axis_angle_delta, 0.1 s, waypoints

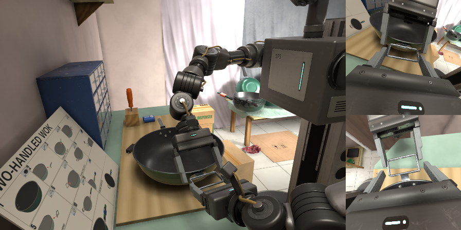R 548 256 104, -13 66 -74, 98 19 0, 104. L 541 291 96, 18 -94 -29, -98 -19 0, 85. Base. Camera 701 727 475, -15 -92 -36, -98 18 -5

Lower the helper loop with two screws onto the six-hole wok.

right position: -0.1 0.2 -0.2; rotation: 0.49 -0.86 -0.14 0.2
left position: 0.0 0.0 0.1; rotation: 0.57 0.78 0.26 0.9; gripper: 7.5
base: 0.0 0.0 0.0
